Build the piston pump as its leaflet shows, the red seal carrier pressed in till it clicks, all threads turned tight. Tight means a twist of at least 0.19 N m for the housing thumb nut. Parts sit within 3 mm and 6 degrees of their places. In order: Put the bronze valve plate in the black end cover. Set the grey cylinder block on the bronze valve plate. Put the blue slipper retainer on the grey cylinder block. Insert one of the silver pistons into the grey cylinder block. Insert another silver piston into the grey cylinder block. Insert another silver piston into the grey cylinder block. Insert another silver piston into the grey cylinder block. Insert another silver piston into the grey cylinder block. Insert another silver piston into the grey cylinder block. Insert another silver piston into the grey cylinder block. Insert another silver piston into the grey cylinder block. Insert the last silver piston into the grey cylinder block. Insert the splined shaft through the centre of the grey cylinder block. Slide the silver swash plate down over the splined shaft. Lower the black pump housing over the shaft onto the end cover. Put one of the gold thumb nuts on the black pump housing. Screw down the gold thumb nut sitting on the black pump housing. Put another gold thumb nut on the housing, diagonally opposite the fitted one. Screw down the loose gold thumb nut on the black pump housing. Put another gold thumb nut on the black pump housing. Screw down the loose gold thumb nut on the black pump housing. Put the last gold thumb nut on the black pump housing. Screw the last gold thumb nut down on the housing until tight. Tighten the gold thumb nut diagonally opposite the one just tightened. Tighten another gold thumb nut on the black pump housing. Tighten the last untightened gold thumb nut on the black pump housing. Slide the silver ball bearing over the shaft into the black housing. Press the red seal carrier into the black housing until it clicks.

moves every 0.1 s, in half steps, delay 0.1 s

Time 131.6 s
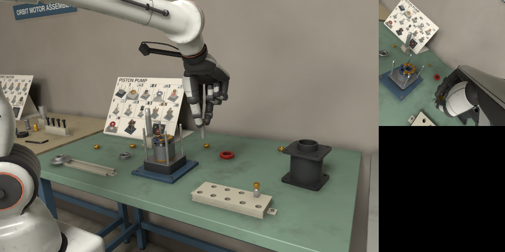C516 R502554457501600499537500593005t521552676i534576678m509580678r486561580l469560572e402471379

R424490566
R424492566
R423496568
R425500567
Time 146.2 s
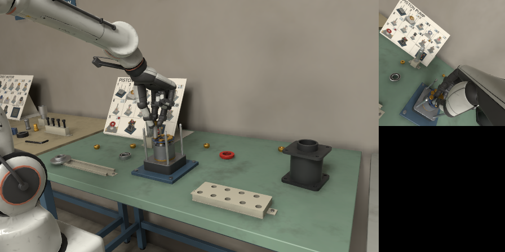C516 R468563483501600500552499585003t521554676i533577677m509580677r485561580l469559572e399472369

hold
hold
R503500499
hold
R501500498
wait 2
R499500497506500497500
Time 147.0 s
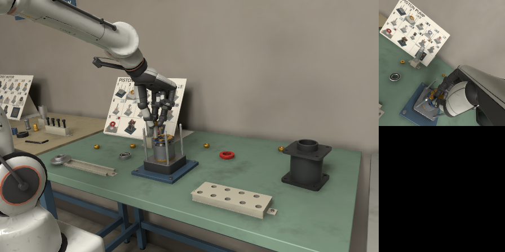C516 R469563483501600500552499585003t521554676i533577677m509580677r485561580l469559572e399472370

R498504496511500493500
R498506496
R499510497503500499500
R500510500
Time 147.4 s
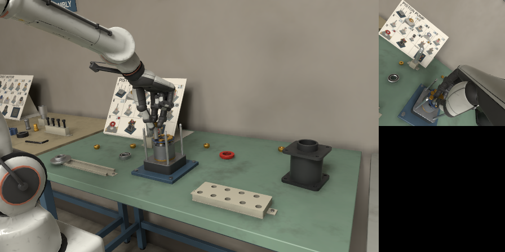C516 R468565483504600505552493585003t521554676i533577677m509580677r485561580l469559572e398473367

R500512500
R500512500
R501516498
R501516498
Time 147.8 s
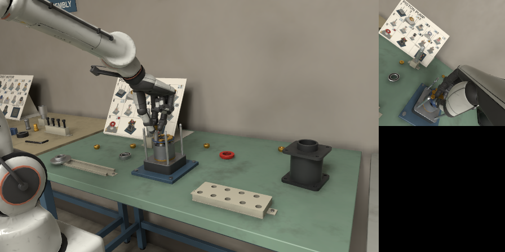C516 R468568483504600506552493585003t521554676i533577677m509580677r485561580l469559572e398473368

R501516498
R501516498
R501516498
R500512500
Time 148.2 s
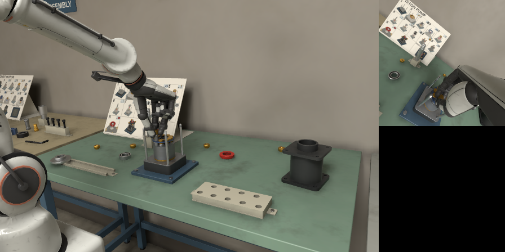C516 R468572483504600505552493585003t521554676i533577677m509580677r485561580l469559572e399472369

R500508500
hold
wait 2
R501500498t500505499i500498500m500497499
Rt500501500i500499500m500499500
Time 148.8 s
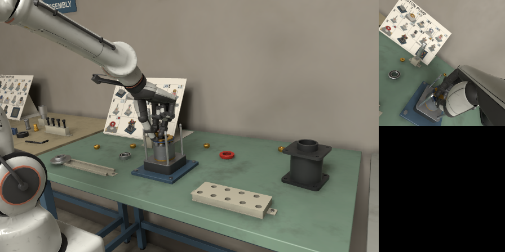C516 R468573483504600506552493585003t521554676i533577677m509580677r485561580l469559572e400472370

Rt500499500i500501500m500501500
Rt500499500i500502500m500502500
Rt500498499i500503499m500502499
Rt500497500i500503500m500503500
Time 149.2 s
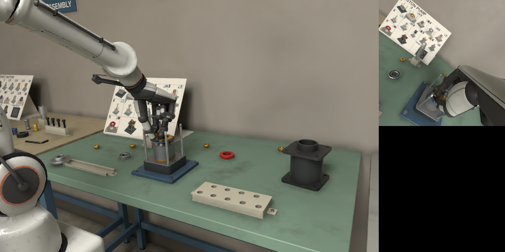C516 R469573483504600506552493585007t521552676i534579678m509582678r485561580l469559572e400472370

Rt500491500i500511500m500509500r500497504l501498504
Rm500508500r501496505l500498504
Ri500507500m500505500r500499507l501497508
Rr500499504l500499505
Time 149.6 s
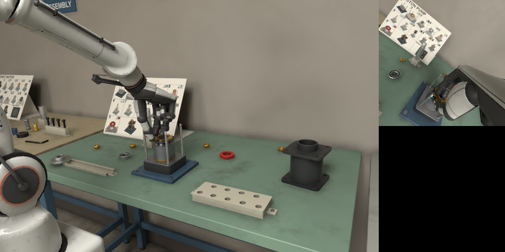C516 R469573483504600506552493585024t521544676i534589678m509591678r486558584l469557576e400472370

R498490499r500500503l501500505
R498476499r500500503l501500502
R498464508r500500503l501500502
R496456523500498500500r500500503l500500502
